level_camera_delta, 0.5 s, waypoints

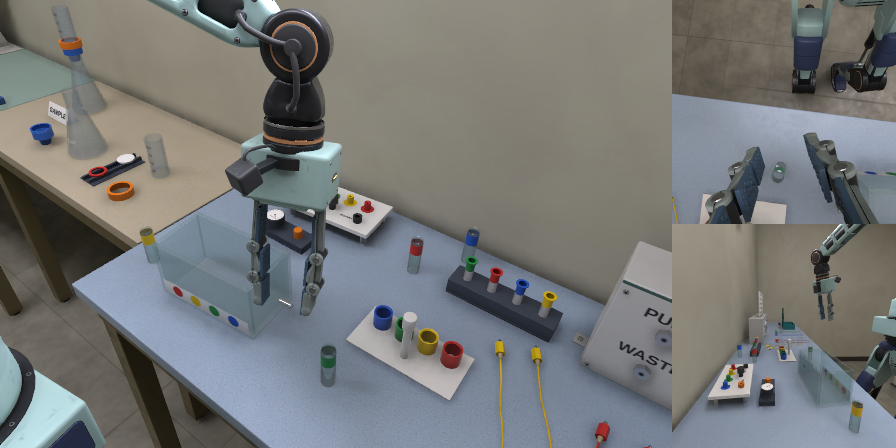R -53 429 418, -7 97 -23, -96 -1 26, 46. Base. Camera 1443, 1 62 79, 100 -2 0

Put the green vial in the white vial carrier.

R522559530536553479500
